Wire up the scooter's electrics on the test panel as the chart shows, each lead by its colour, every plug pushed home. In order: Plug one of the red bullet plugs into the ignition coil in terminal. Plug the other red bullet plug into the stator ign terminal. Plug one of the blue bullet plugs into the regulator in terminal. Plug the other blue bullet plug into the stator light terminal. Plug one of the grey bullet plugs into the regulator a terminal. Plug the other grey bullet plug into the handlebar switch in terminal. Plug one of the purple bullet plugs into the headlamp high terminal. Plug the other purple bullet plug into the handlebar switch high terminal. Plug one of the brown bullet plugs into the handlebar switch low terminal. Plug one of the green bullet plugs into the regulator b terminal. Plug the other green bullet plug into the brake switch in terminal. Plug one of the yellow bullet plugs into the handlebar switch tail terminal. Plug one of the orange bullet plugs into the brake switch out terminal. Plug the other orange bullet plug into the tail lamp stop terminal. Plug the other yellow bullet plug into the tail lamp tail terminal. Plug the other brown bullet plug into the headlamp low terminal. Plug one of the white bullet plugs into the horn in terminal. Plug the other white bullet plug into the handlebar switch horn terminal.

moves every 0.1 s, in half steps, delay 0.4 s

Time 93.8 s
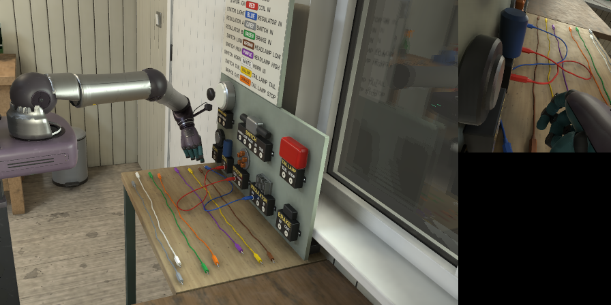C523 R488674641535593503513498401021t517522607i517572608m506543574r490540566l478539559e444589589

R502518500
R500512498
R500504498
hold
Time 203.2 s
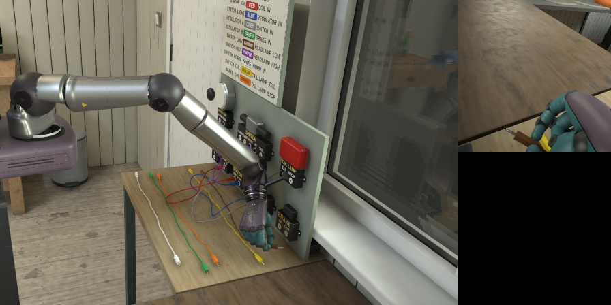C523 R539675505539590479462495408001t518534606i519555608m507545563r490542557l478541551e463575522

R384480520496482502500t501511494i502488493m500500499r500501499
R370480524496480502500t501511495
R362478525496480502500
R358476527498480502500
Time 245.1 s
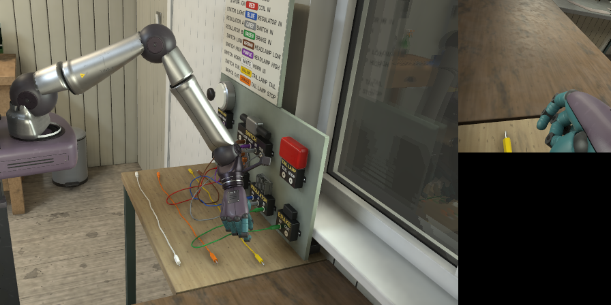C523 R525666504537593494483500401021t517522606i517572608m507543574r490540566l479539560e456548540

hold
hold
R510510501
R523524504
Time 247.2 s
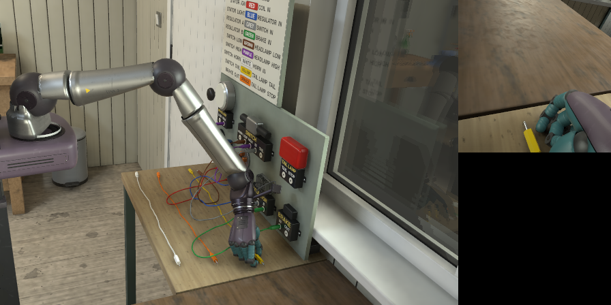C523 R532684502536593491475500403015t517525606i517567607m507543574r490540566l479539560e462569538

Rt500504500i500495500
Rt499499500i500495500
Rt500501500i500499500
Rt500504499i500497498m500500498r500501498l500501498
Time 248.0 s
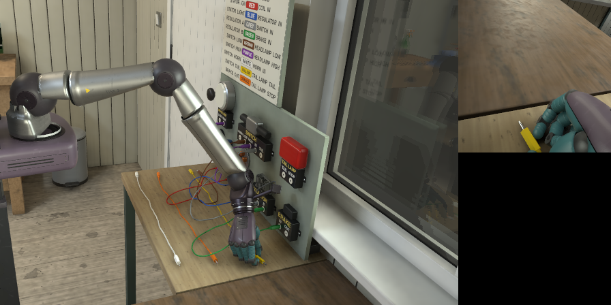C523 R532684502536593491475500403007t518529606i518559608m507543574r490540566l479539560e463569538

R498472498m500500497r500501498l500501498
R496468498t500501500i500498500
R494460497
R492456497
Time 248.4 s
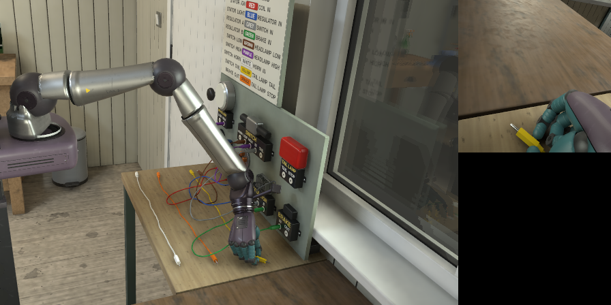C523 R532684502536593491475500403002t518533605i519557607m507543570r490540562l479539556e462569538

R492466497t500501500
Ri500498500
Rt500502499
R498498500t500502499i501497499
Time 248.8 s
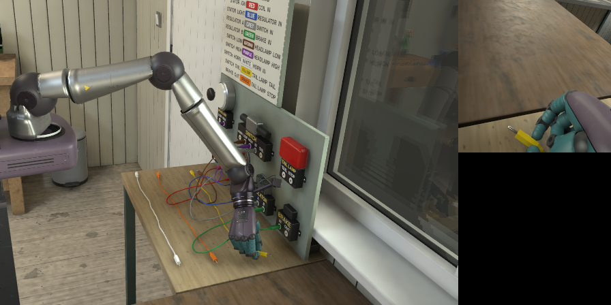C523 R531678502536593490475500403001t518534606i519556607m507543568r490541560l479540555e461563537

hold
hold
hold
hold
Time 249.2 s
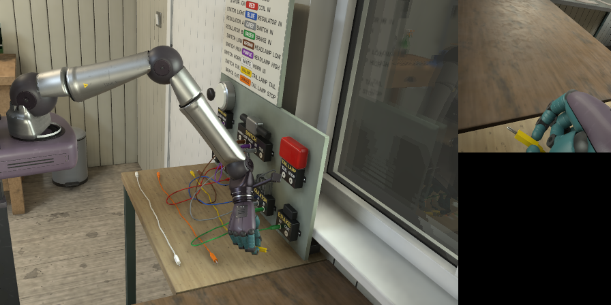C523 R531675501536593490475500403000t518534606i519556608m507543568r490541560l479540555e461561537

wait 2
R474492497500496500500t500503499i500496498e493480513
R445484492500492500500t500505498i500495497m500501499r499501499l500500499
R410474485500488500500t501505498m500501498r499501498l500501498
R390468484500484500500i501494498m500500497r500501497
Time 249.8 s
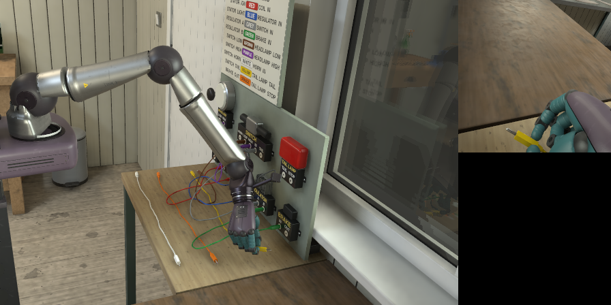C523 R531675501536593490475500403000t518534606i519555608m507543568r490541560l479540555e460561537

R376464483500482500500m500500497l500501498
R368462486500480500500t500507497i501494497r500501498
R365460496498480500500t501509496i502492495m500501498e452438579
R364458510498480500500i502491495l500500499e448448594
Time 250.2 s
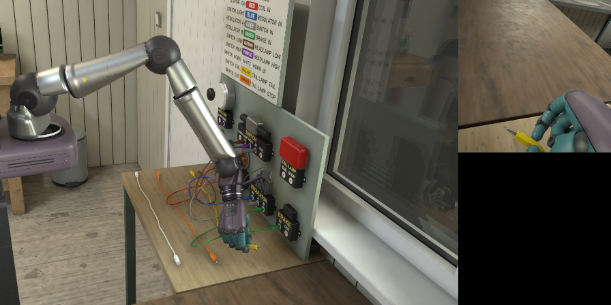C523 R522673500537593492479500402000t517534606i519555608m507544566r490541559l478541553e458555539

R371456532500482502500t501511495i502490494r500501499e442450595
R379452551500482502500t501512494i501489493e435444573
R393452570500482500500
R405452587500480500500
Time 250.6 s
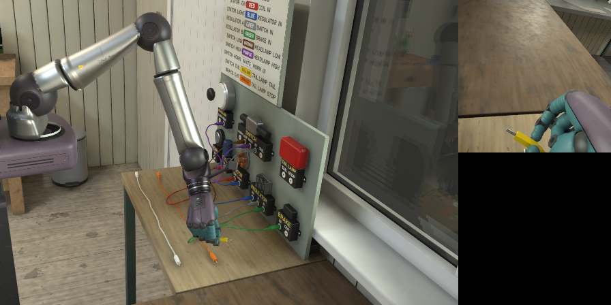C523 R501667498538592496491499400000t518534607i519555608m507545563r490542557l478542552e451542548

R422454601500480500500i500489493
R437452611500480500500
R462448619498480500500
R486444618500480500500
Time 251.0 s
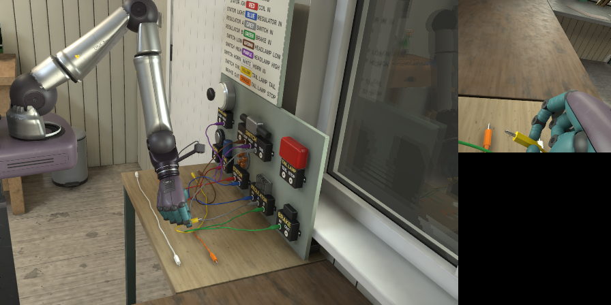C523 R482659507538593500502499400000t517535607i521554609m507545563r490543556l478542551e441533561

R524440610500478500500
R556438595500478500500
R588440575500480500500
R607444557500480502500t501509495i502491494
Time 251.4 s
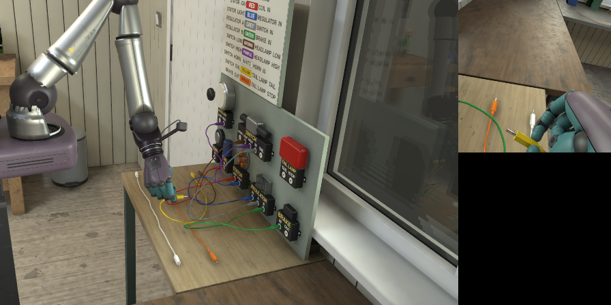C523 R472651525538593504513499401000t517535607i519554609m507545563r490543556l478542551e427522567

R619448546500480500500t501508496i502492495
R625450537500478500500t500506497i501494496
R624454533500480500500
R620460534500480500500i501493496
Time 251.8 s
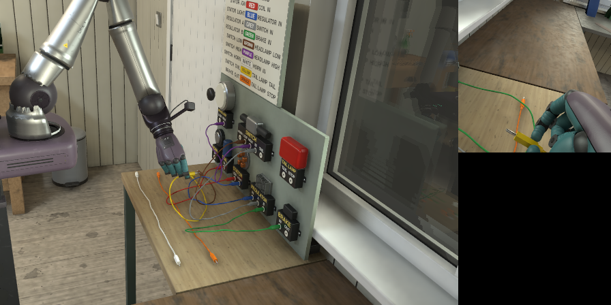C523 R481641542537593508525498403000t517535607i519554609m507545563r490543556l478542551e417515566

R608478533500482500500t501508496i502492495
R594496530500484498500t501509495i502491494
R571510525t501510495i502490494
R552510519t501511494i502489493
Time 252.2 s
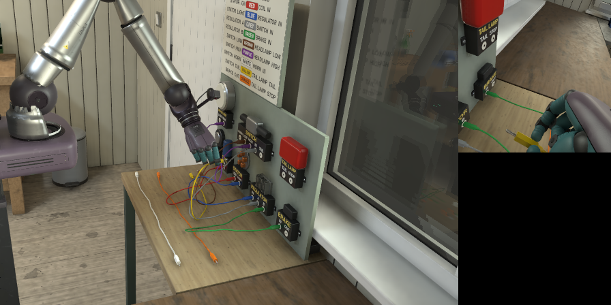C523 R501633549535593512536498407000t517535607i519555609m507545563r490543556l478542551e420514560

R529506511t500510495i500490494
Rt500506497i499494496
hold
hold
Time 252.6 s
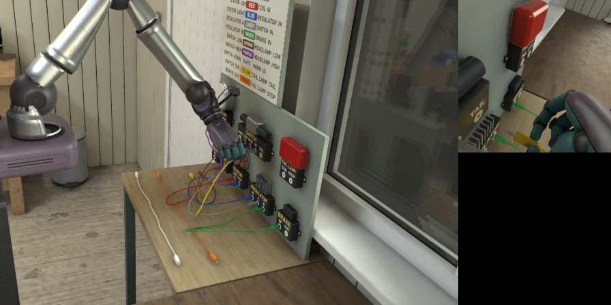C523 R517632554534593514543498410000t517535607i521554609m507545563r490543556l478542551e427519559

R508500501502502500500
R516500502504506502500
R523500506
R523498506
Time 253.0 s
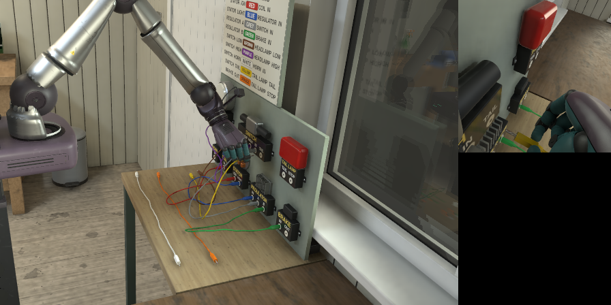C523 R519633555535593514543498410000t516535607i519555609m507545563r490543556l478542551e430521559

R519498506500502500500
R515498504t501506497
R510498503
R508498503e505506508
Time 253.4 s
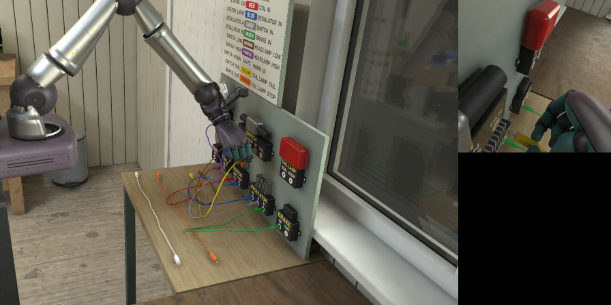C523 R522633556534593515541500409000t516535607i519555609m507545563r490543556l478542551e431522558

R506496501
R504492502
R502490502
R500488500t502507497
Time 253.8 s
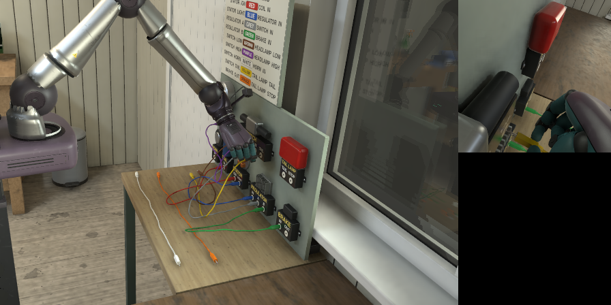C523 R525633557534593515541499409000t516535607i519555609m507545563r490543556l478542551e433523558

Rt502508496i502492495
R500494498t502509496i502491495
Rt502510495i502490494
Rt502512494i502489493
